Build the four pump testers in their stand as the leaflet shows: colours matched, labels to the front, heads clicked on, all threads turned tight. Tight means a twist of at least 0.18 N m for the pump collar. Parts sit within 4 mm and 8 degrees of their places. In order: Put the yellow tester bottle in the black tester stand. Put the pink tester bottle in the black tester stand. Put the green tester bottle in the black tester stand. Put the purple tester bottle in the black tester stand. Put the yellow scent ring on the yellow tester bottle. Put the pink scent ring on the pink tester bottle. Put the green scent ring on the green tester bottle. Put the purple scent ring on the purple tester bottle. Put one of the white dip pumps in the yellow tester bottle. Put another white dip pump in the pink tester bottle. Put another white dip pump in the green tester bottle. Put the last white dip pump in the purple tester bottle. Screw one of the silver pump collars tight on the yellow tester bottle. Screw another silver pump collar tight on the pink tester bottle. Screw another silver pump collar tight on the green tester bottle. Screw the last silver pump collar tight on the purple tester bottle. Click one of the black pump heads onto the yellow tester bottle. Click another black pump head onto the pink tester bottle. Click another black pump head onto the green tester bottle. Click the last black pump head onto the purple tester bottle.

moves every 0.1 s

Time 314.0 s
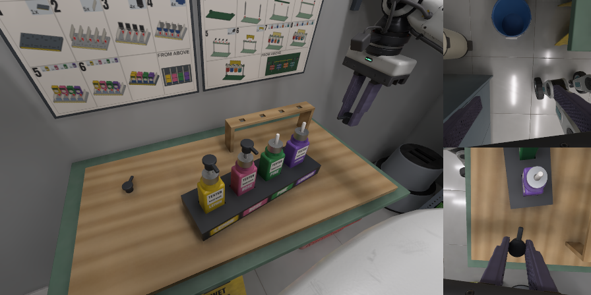C542 R585576363500600501471499596027e617534300 L400602218500600500585500553128e390545144 E468542

R481490494499481500500
R481490493500481500500
R480491493500481500500
R479492493500481500500
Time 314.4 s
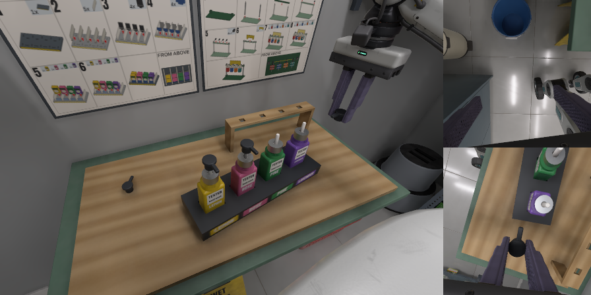C542 R575571359501600500442500581027e615533303 L400602218500600500585500553128e390545144 E468542

R479493493499482500500
R480494493499482500500
R479494493500481501500e494494505
R479495493500481501500e494493505
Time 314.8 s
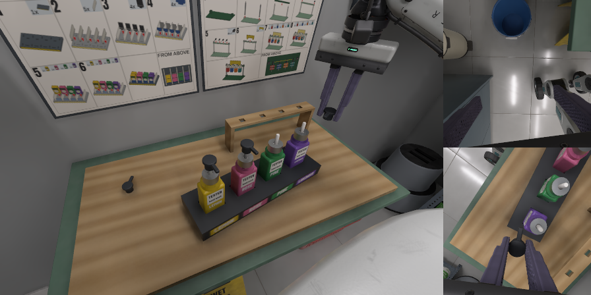C542 R567568357501600500424501564027e612531306 L400602218500600500585500553128e390544144 E468542

R479495493500481500500
R479496493500482500500
R478496493500482500500
R478497493499481500500
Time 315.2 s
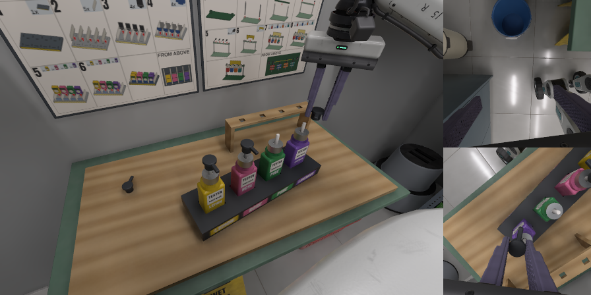C542 R556566353501600501407500537027e609529309 L400602218500600500585500553128e390545144 E468542

R479497493499481500500
R479498492500481501500
R478498492500482501500
R478498493500482500500
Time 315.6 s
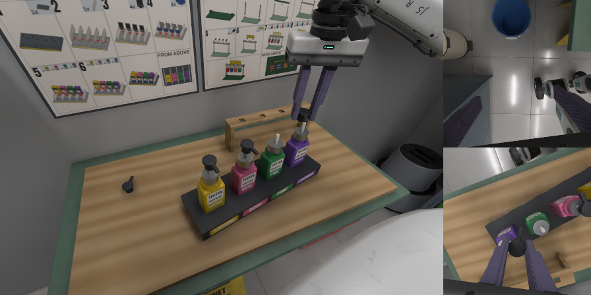C542 R547565350500600500400500508027e605528313 L400602218500600500585500553128e390545144 E468542

R479499493500481500500
R481500493500481500500
R482502494500481500500
R485505495500481501500
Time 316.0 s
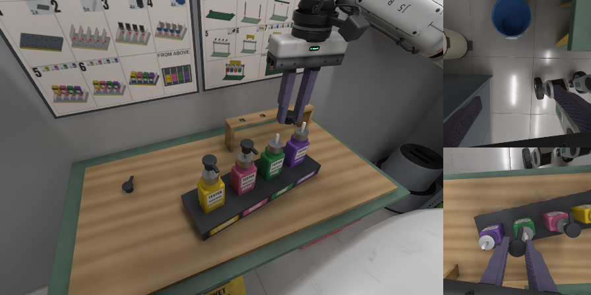C542 R538565347501600501402501479027e600527317 L400602218500600500585500553128e390545144 E468542

R488508496500482501500e497499502
R493510498500482500500e500499500
R497510499500482500500
R499509500500486500500
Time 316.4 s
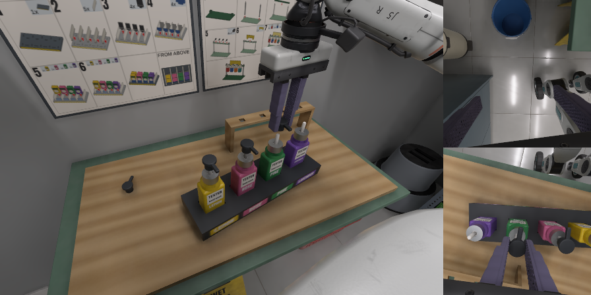C542 R535569346500600500412500452027e599527317 L400602218500600500585500553128e390545144 E468542

R500508500500490500500
R500505500
R500501500500499500500
hold
hold
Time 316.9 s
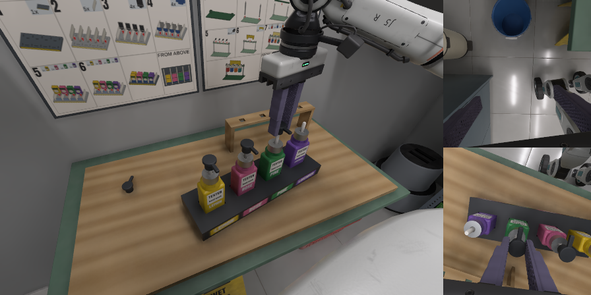C542 R534571346500600500417500444027e600527317 L400602218500600500585500553128e390545144 E468542

R501502500
R501504501500499500500
R501506501
R500507500
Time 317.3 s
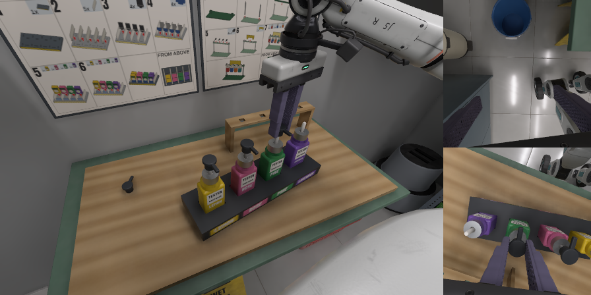C542 R535573346500600500417500444027e600528317 L400602218500600500585500553128e390545144 E468542

R500507500
R500509500
R500510500
R500511500
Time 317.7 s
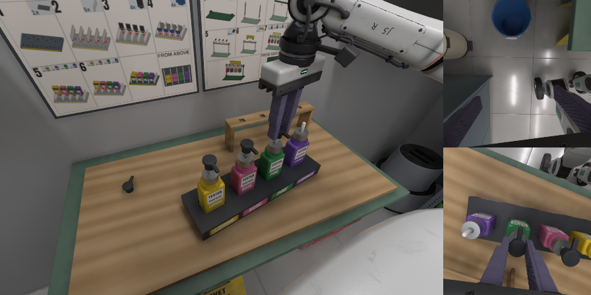C542 R535575346500600501417501444027e601529317 L400602218500600500585500553128e390545145 E468542

R500511500
R500507500
R500503500
R500501500
R500500500
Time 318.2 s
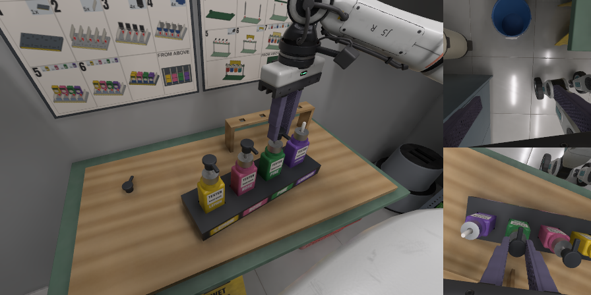C542 R535575346500600501417500444027e601529317 L400602218500600500585500553128e390545144 E468542

hold
hold
R500500500500500500525
hold
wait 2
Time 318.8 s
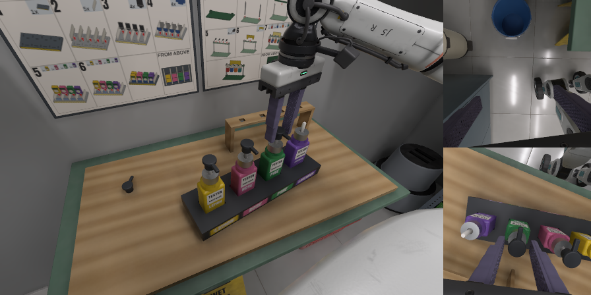C542 R535575346500600500417500444044e601529317 L400602218500600500585500553128e390545144 E468542

hold
hold
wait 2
R500489500
R499478500500501500500
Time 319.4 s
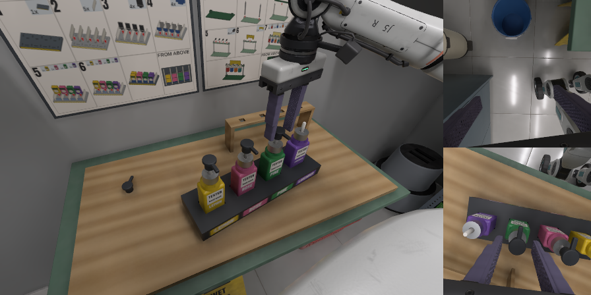C542 R535573346500600500417500444052e600528317 L400602218500600500585500553128e390545144 E468542

R491471500500504500500
R481471498500506500500
R466482497500507500500
R454497496499508499500e465483516
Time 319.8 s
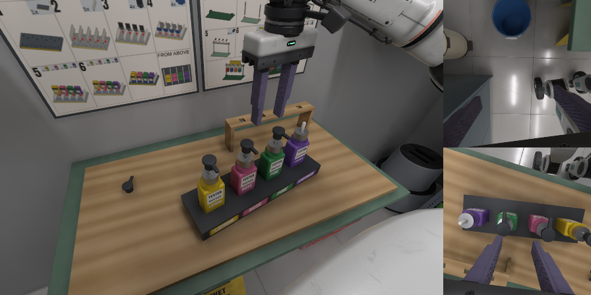C542 R526562345500600501413500450052e592524322 L400602218500600500585500553128e390545144 E468542

R448508497500508499500e463481514
R448514497500508500500
R450519496500509501500
R450522496500509501500
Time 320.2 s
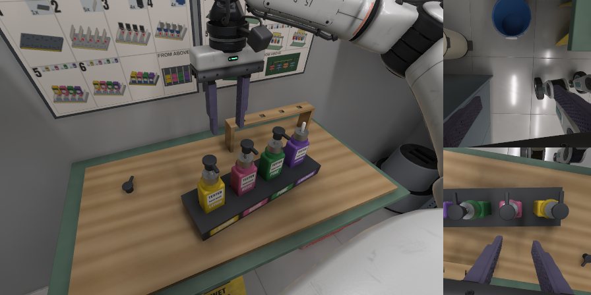C542 R501569343501600500407501464052e574519328 L400602218500600500585500553128e390545144 E468542

R450523496500508501500
R451523496501508501500
R452524496501508501500
R452525497500508501500e457505501
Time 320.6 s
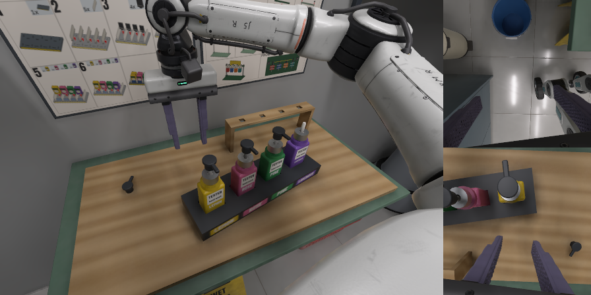C542 R479579342501600500403501476052e555521331 L400602218500600500585500553128e390545144 E468542

R451525497500508501500
R451524496501508501500
R452524496501508501500
R452525497500508501500
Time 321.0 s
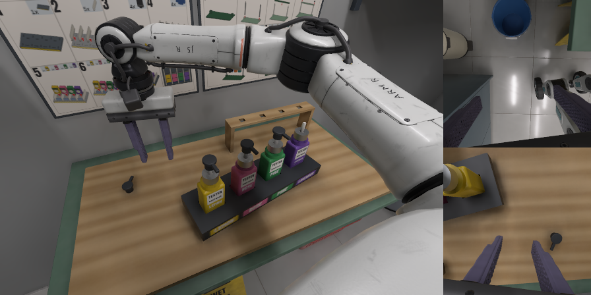C542 R458590340501600499401501488052e534524329 L400602218500600500585500553128e390545144 E468542

R451525497500508501500
R452526497501508501500
R458527497501508501500
R466527498501508501500
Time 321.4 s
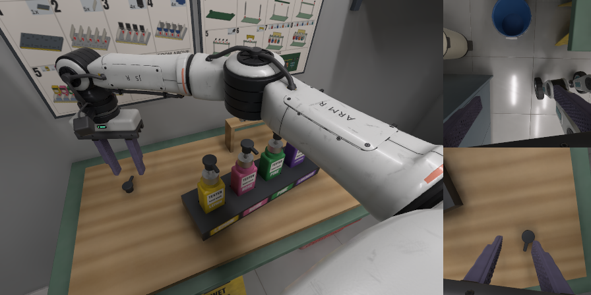C542 R439601338501600499400501501052e512531320 L400602218500600500585500553128e390545144 E468542

R479524500501507501500
R490520501501506501500
R497512501501504501500
hold
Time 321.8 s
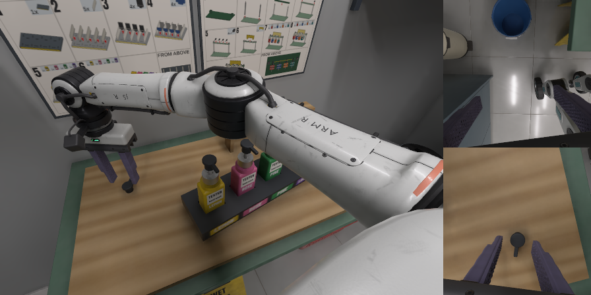C542 R434608338501600500400501508052e505536315 L400602218500600500585500553128e390545144 E468542

hold
hold
R500508501
R499517500
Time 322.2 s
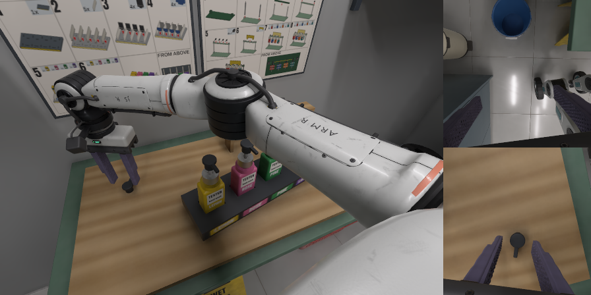C542 R434610339500600500400500508052e505536316 L400602218500600500585500553128e390545144 E468542

R499519500
R500517500
R501514500
R500509500
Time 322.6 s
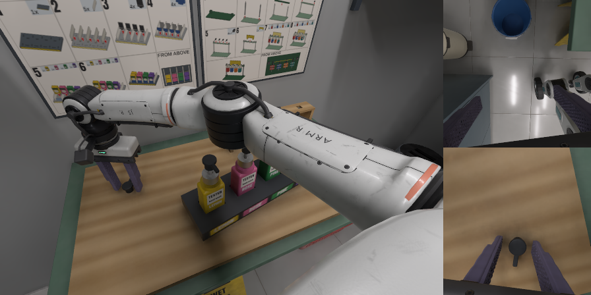C542 R434617339500600500400500508052e505540315 L400602218500600500585500553128e390545144 E468542

R499504500
hold
hold
R501500500500500501462
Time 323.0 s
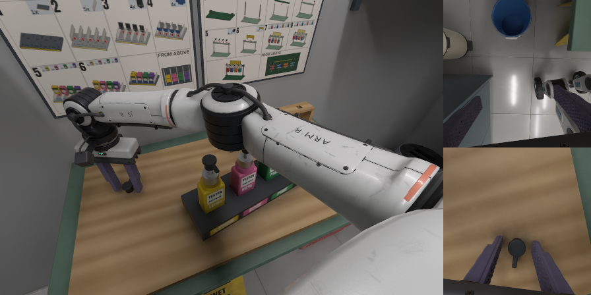C542 R434618338500600500400500508052e504541314 L400602218500600500585500553128e390545144 E468542

hold
R500500500
hold
hold
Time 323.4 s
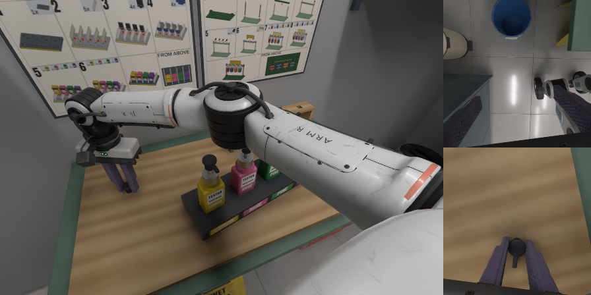C542 R434618338499600500400499508028e505541315 L400602218500600500585500553128e390545144 E468542

hold
hold
hold
R500492500500502499500
R501484500500504500500
